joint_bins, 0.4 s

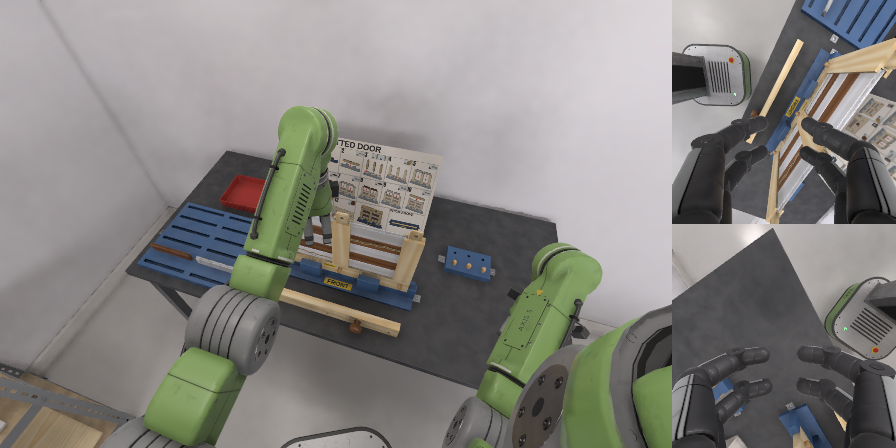R joints 45 -32 63 77 124 134 -42, 299 -462 919, -5 -11 -99, -58 82 -6, 25, tips 18 -20 131, 18 20 131, -18 20 130, -18 -20 131. L joints -27 16 62 40 105 164 -47, 532 -34 1079, 1 0 -100, 100 0 1, 35, tips 18 26 147, 18 -25 146, -18 -26 146, -18 26 147. Torso joints 792. Base. Head -9 52. Camera 105 -15 1633, 61 -9 -78, -15 -99 0

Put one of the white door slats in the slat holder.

129 130 127 126 129 127 127 50 128 128 128 128 128 128 128 128 128 128 128 128 127 130 126 128 128 128 129 71 128 128 128 128 128 128 128 128 128 128 128 128 128 177 204 85 128 128
